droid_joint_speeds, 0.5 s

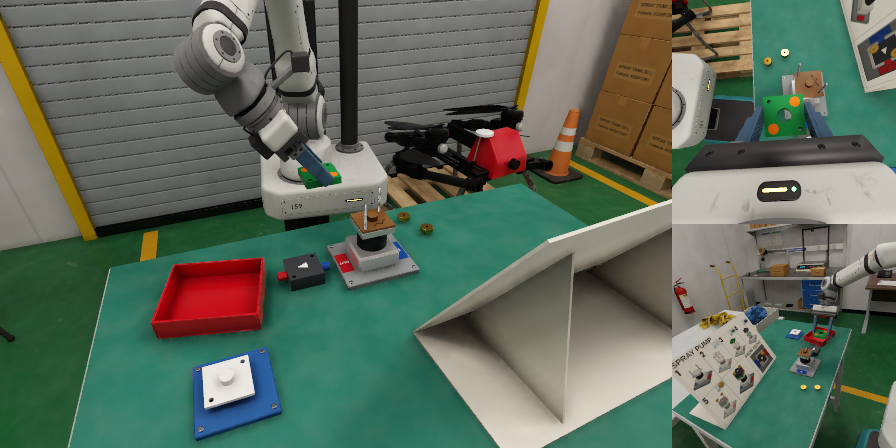R joints 18 14 106 34 81 52, 492 -13 169, -8 60 -79, 99 15 1, 57. Torso joints 399. Camera 1066 -76 445, -82 13 -55, 17 99 -3

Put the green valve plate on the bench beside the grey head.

[0.20, 0.21, 0.26, -0.03, -0.31, -0.40, 0.56, 0.000]
